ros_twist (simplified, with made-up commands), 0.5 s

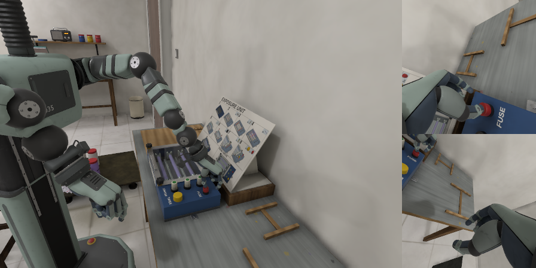R 437 -247 1013, 0 0 -100, 100 0 0, 23, tips 13 15 105, 13 64 106, 6 37 63, -8 34 55. L 633 42 903, 0 0 -100, -100 0 0, 18, tips 12 -18 105, 13 -60 106, 5 -37 62, -8 -34 55. Base. Camera 685 -552 1376, -15 90 -42, 98 18 4

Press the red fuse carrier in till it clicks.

right_twist: {linear: {x: 0.001, y: 0.000, z: 0.000}, angular: {x: 0.00, y: 0.00, z: 0.00}}
right_gripper: {position: 0.023}
right_thumb: {thumb_x: 0.000, thumb_y: 0.000, thumb_z: 0.000}
right_index: {index_x: 0.000, index_y: 0.000, index_z: 0.000}
right_middle: {middle_x: 0.000, middle_y: 0.000, middle_z: 0.000}
right_ring: {ring_x: 0.000, ring_y: 0.000, ring_z: 0.000}
left_twist: {linear: {x: 0.001, y: 0.001, z: -0.001}, angular: {x: 0.00, y: 0.00, z: 0.00}}
left_gripper: {position: 0.033}
left_thumb: {thumb_x: 0.001, thumb_y: 0.021, thumb_z: 0.000}
left_index: {index_x: 0.000, index_y: -0.009, index_z: 0.000}
left_middle: {middle_x: 0.000, middle_y: 0.000, middle_z: 0.000}
left_ring: {ring_x: 0.000, ring_y: 0.000, ring_z: 0.000}
cmd_vel: {linear: {x: 0.000, y: 0.000}, angular: {z: 0.000}}
